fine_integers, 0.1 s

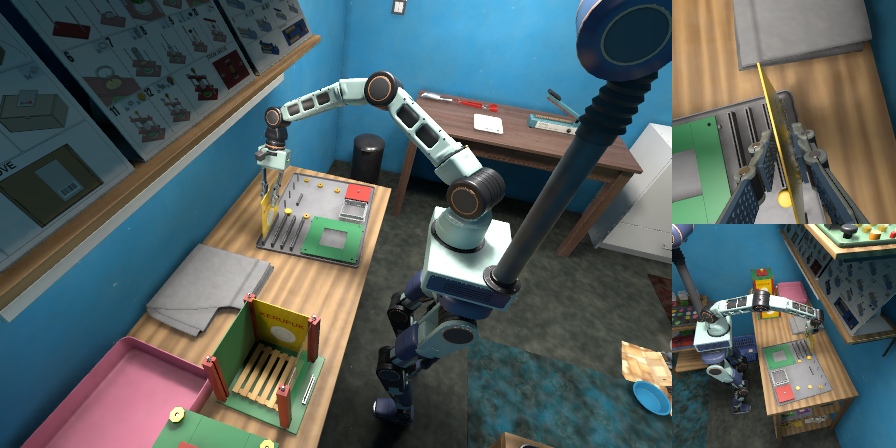R 644 -70 159, 1 36 -93, 100 8 4, 21. Base. Camera 209 768 928, 16 -71 -68, -96 -28 7
64392,-6980,15870,-19454,-21179,-4078,2102,0,0,0

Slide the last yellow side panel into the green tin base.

64503,-7152,15858,-19488,-21201,-4060,2099,-4,-3,0
